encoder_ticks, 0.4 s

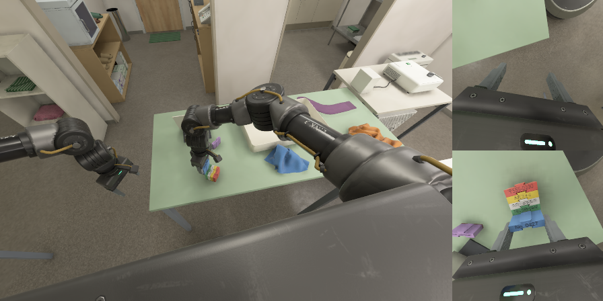R joints 74 -3 -108 67 -68 -8 104, 509 -9 860, 0 0 -100, -84 54 0, 61. L joints 83 41 -110 105 -67 -11 30, 468 295 920, 0 0 -100, -84 54 0, 84. Torso joints 860. Base. Head -14 56. Camera 119 -17 1544, 54 -14 -83, -24 -97 0
2894,2012,817,2807,1274,1961,3227,61,2994,2514,793,3241,1284,1922,2391,84,860,0,0,2048,1888,2686

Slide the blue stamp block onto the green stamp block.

2888,2010,814,2798,1280,1960,3221,51,2994,2514,793,3241,1284,1922,2391,84,860,0,0,2048,1889,2686
